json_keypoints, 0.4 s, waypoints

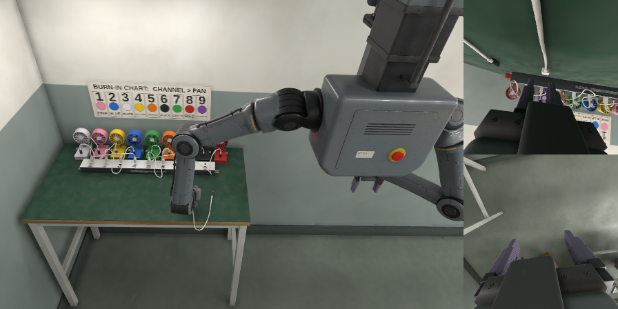R 219 -234 126, 0 0 -100, 0 -100 0, 94. L 304 544 43, 84 -6 -54, 8 100 1, 28. Base. Camera -772 500 1133, 77 -9 -63, -7 -100 7
{"right": {"points": [218.8, -234.5, 246.3, 219.0, -177.4, 126.3, 218.9, -291.4, 126.3]}, "left": {"points": [203.1, 551.3, 108.4, 305.5, 567.5, 43.4, 301.7, 519.9, 43.1]}, "base": [0.0, 0.0, 0.000]}

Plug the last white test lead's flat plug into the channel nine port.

{"right": {"points": [218.6, -234.3, 246.2, 218.8, -177.3, 126.3, 218.7, -291.3, 126.2]}, "left": {"points": [207.5, 541.4, 93.6, 306.2, 572.3, 28.2, 309.7, 524.6, 28.4]}, "base": [0.0, 0.6, 0.000]}
